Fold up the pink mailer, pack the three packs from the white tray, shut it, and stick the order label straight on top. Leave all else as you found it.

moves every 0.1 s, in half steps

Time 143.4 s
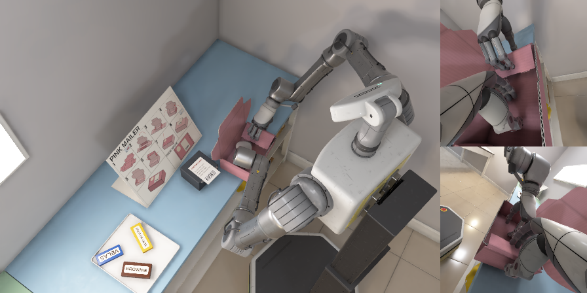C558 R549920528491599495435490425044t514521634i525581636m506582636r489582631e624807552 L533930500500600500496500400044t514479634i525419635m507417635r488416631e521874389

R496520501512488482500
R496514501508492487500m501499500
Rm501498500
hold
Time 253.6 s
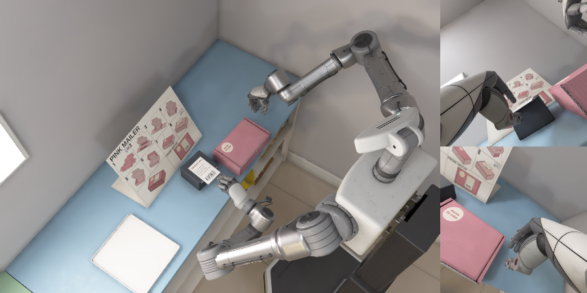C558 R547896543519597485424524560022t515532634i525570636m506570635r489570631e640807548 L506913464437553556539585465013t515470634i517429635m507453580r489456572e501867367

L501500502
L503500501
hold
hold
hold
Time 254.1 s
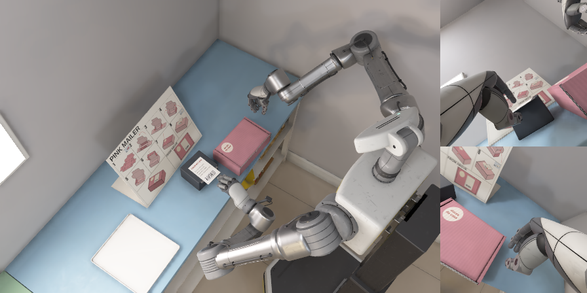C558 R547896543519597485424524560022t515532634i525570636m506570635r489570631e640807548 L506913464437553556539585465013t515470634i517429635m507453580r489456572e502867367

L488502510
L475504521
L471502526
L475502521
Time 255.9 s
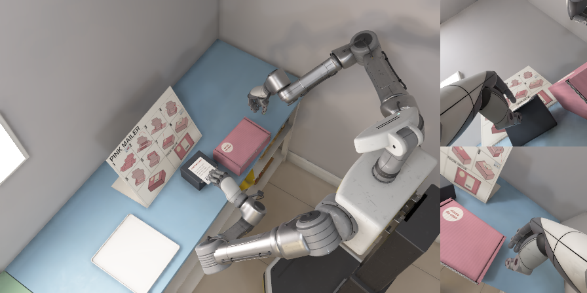C558 R547896543519597485424524560022t515532634i525570636m506570635r489570631e640807548 L498914471437553556539585465012t515470634i517429635m507453580r489456572e500865371

hold
Lt501496500i500503500
Lt501497500i500503500
Lt501497500i500503500
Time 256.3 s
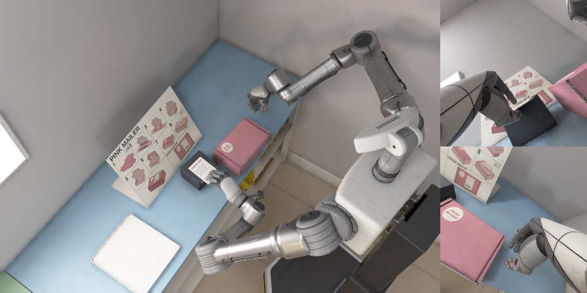C558 R547896543519597485424524560022t515532634i525570636m506570635r489570631e640807548 L498914471437553556539585465004t516464634i517433635m507453580r489456572e500865371

Lt500497500i500504500
Lt500497500i500504500
Lt500497500i500504500
Lt500497500i500504500
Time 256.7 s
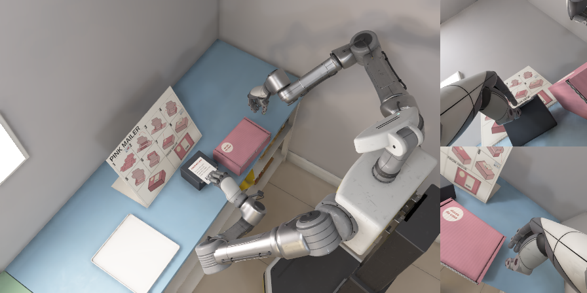C558 R547896543519597485424524560022t515532634i525570636m506570635r489570631e640807548 L498914471437553556539585465000t517460634i517437635m507453580r489456572e500865371

Lt500497500i500504500
Lt501497500i501504500
Lt501496500i501505500
Lt500500499i500501500
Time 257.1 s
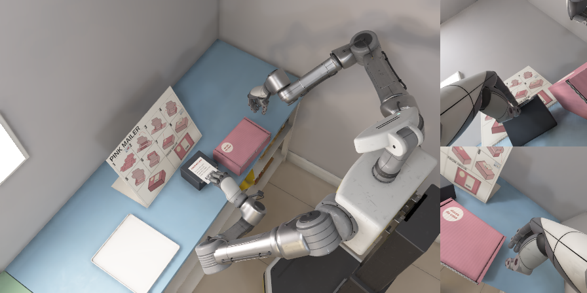C558 R547896543519597485424524560022t515532634i525570636m506570635r489570631e640807548 L498914471437553556539585465000t517458634i518441636m507453580r489456572e500865371

Lt501490497i502510496m500500498r500500498
Lt502480491i504520490m500500496r500500497
Lt503473488i505527486r500500497
Lt502476489m500500497r500500497
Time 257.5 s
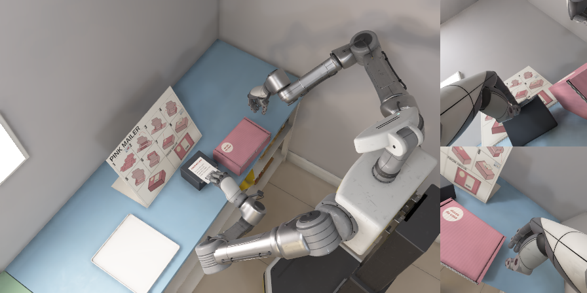C558 R547896543519597485424524560022t515532634i525570636m506570635r489570631e640807548 L498914471436553557539585465000t518455633i518442635m507453577r489456569e500865371

Lt502477489m500500497r500500497
Lt502477490m500500497r500500497
Lt502477490m500500497r500500497
Lt502477490m500500497r500499497
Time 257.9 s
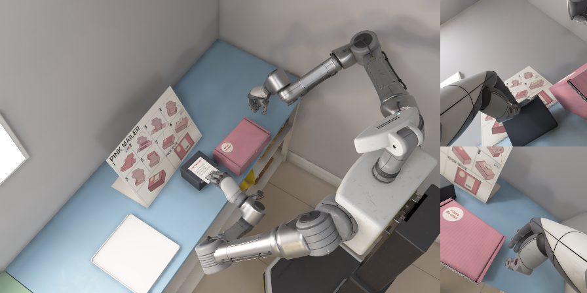C558 R547896543519597485424524560022t515532634i525570636m506570635r489570631e640807548 L498914471436552557539585465000t518454633i518442635m507453573r489456565e500865371

Lt502478490m500500497r500499497
L500494500t502478489m500500497r500499497
L495484503t502478489m500500497r500499498
L491474508t502478490m500499498r500499498
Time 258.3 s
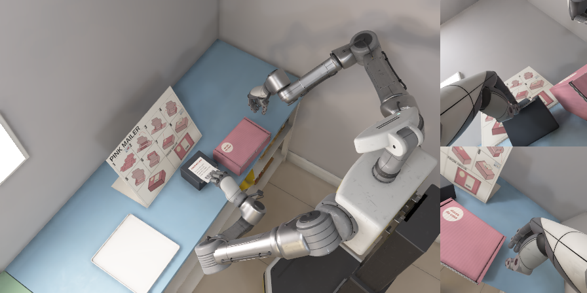C558 R547896543519597485424524560022t515532634i525570636m506570635r489570631e640807548 L498913472436553557539585465000t518454633i518443635m507453570r489455561e500864371

L488468510t502479490m500499498r500498499
L485464514t502479491m500499499
L484460515t502479491e483476511
L480458518t501480491e482474512
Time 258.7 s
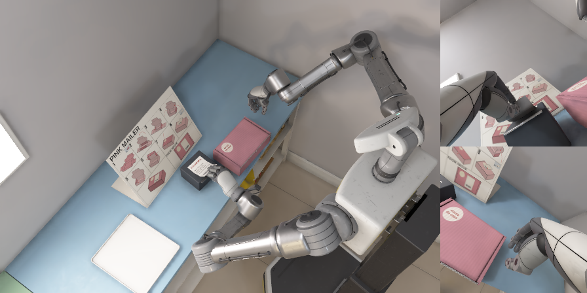C558 R547896543519597485424524560022t515532634i525570636m506570635r489570631e640807548 L494906474437553556540585465000t518453633i518443635m507452568r489453560e497860371

L480456518t501480490i505526486e482474509
L482456516t501480490e486476507
L481454515t501480490e486474507
L484450513t501480491e484474505
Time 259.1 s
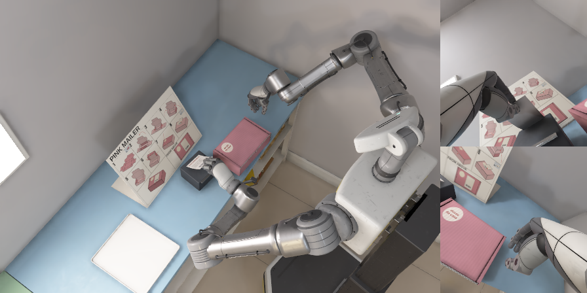C558 R547896543519597485424524560022t515532634i525570636m506570635r489570631e640807548 L490897478437553556540585465000t518453632i518443635m507452568r489453560e493855373

L489448509t501480491e483474504
L498442504t501480491e483472499
L504438495t501480491e484474494
L509448492t501480491e490480495
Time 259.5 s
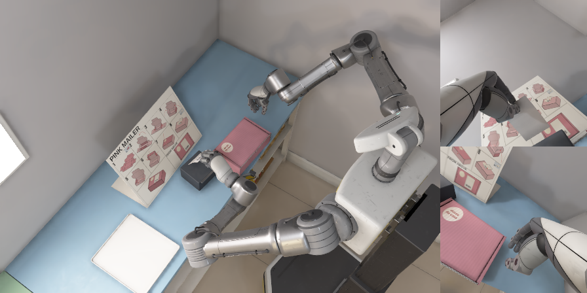C558 R547896543519597485424524560022t515532634i525570636m506570635r489570631e640807548 L489885479437553556540585465000t518453632i518443635m507452568r489453560e489849372

L506472494t501480491
L502492496t501480491
Lt501480491
Lt501480491
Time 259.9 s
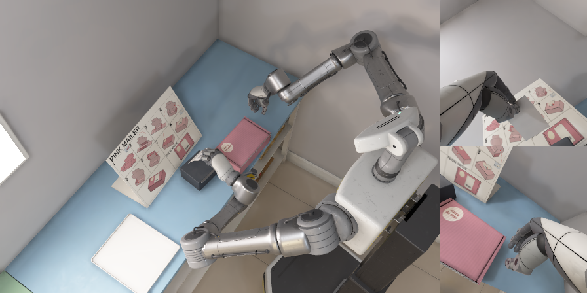C558 R547896543519597485424524560022t515532634i525570636m506570635r489570631e640807548 L490882479437553556540585465000t518453632i518443635m507452568r489453560e489848371

L520502516500498500500t501480491i505526486
L551506545t501480491e525534560
L574510569500496500500t501480491e538546587
L584510577t501480491e548546595
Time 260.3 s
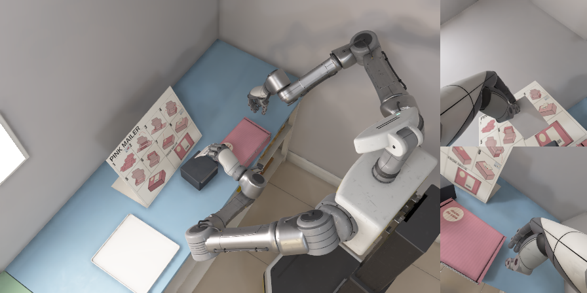C558 R547896543519597485424524560022t515532634i525570636m506570635r489570631e640807548 L498884487436553556540585465000t518453632i518443635m507452568r489453560e493853381

L581510574500496500500t501480491e553544592
L575508568t501480491e556536585
L570508564500498500500t501480491e556530578
L566508557500498500500t501480491e554524572
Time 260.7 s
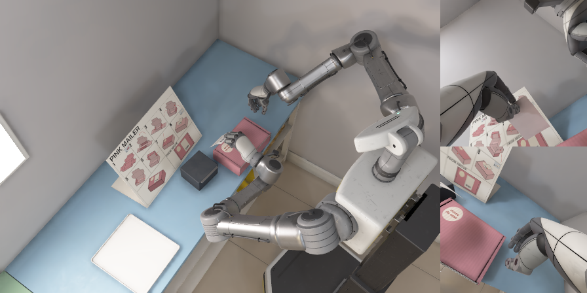C558 R547896543519597485424524560022t515532634i525570636m506570635r489570631e640807548 L513886502434553554541585466000t518453632i518443635m507452568r489453560e505862399

L562508555t501480491e555520567
L562508555500498500500t501480491i505527486e556518564
L561506553t501480491e559514562
L561508553500498500500t501480491e563512559
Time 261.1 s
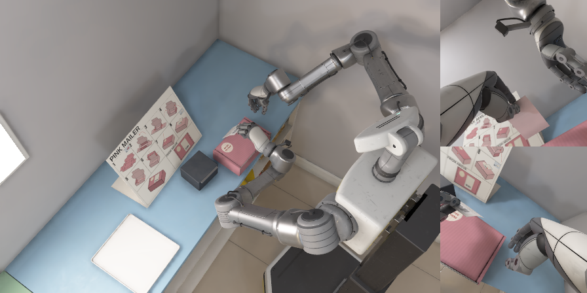C558 R547896543519597485424524560022t515532634i525570636m506570635r489570631e640807548 L526888514433553553541585467000t518453632i518443635m507452568r489453560e517866413

L546504542t501480491e548506545
L525502520t501480492
Lt501480492
Lt501480491
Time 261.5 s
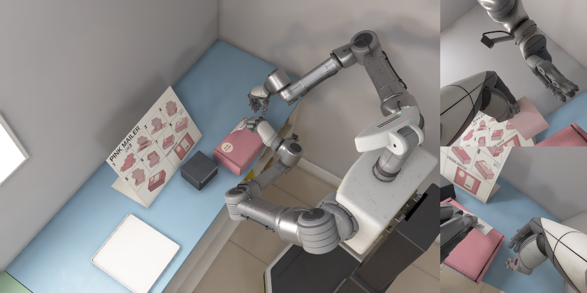C558 R547896543519597485424524560022t515532634i525570636m506570635r489570631e640807548 L533889520433553552541585467000t518453633i518443635m507452568r489453560e523867419

Lt501480491
Lt501480491
Lt501480491
L501508497t501480491
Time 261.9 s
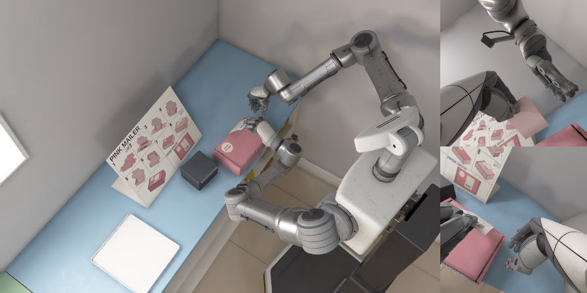C558 R547896543519597485424524560022t515532634i525570636m506570635r489570631e640807548 L533889520433553552541585467000t518453633i518443635m507452568r489453560e523867419

L501518494t501480491
L503524493t501480491
L506524494t500480491
L511522491t500480491
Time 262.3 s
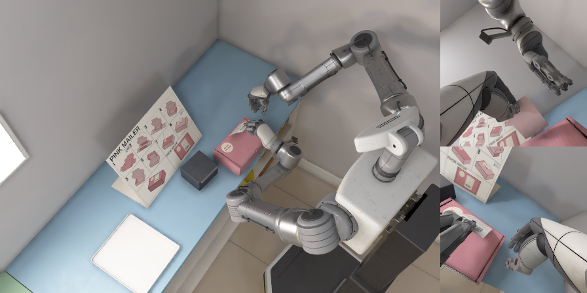C558 R547896543519597485424524560022t515532634i525570636m506570635r489570631e640807548 L533894520433553552541585467000t518453633i518443635m507452568r489453560e525869418

L516518485t500481491
L519518481t500481491
L520520482t500481491
L518522484t500480491
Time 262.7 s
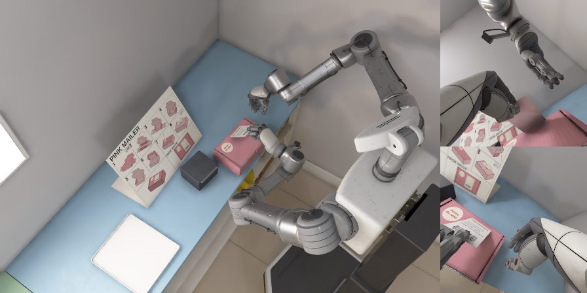C558 R547896543519597485424524560022t515532634i525570636m506570635r489570631e640807548 L537898517433553552541585467000t518453633i518443635m507452568r489453560e528872416

R495500492 L515522486t500480491e511508498
R467504471501500497500 L515524486t500480491e511508498
R437508448500500493500 L515526486t500480491e513510498
R420512433500498493500 L511528488t500480491
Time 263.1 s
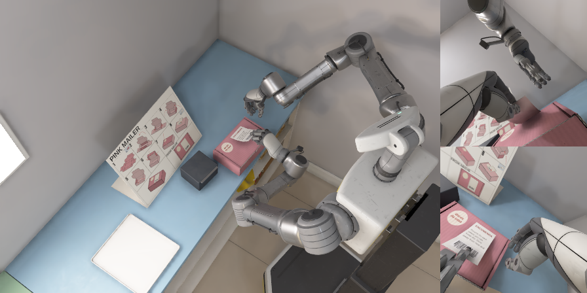C558 R541898538521596485424526560022t515532634i525570636m506570635r489570631e632809546 L540904514433553552541585467000t518453633i518443635m507452568r489453560e530874415

R418512429500498493500 L507528488t500480491i505527485
R426518434500498493500e406522461 L508530490t500481491
R438526442501498494500e414522460 L509528492t500481491
R464542464502500496500 L507516496t500481491
